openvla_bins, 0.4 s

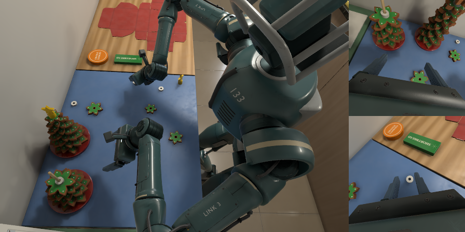R -178 -183 1027, -54 -6 84, 71 -57 42, 40. L -218 125 749, -72 40 58, -2 -84 55, 100. Base. Camera 829, 6 -55 -84

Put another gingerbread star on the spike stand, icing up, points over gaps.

128 128 128 128 128 128 92 153 106 191 133 126 89 233 128 128 128
